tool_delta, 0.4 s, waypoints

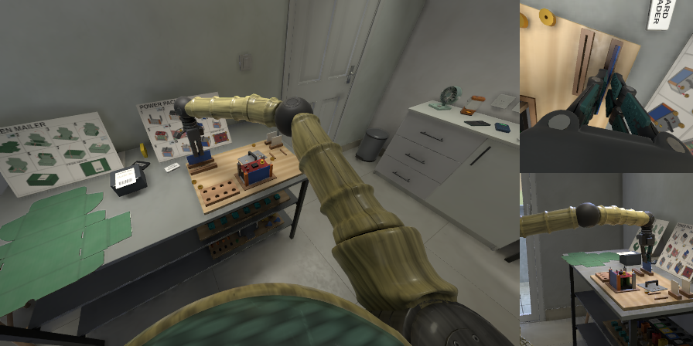R -317 519 731, 0 100 0, -48 0 88, 10. Camera 618, 0 67 74, 100 0 0

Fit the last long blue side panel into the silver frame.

R500500498500500500490
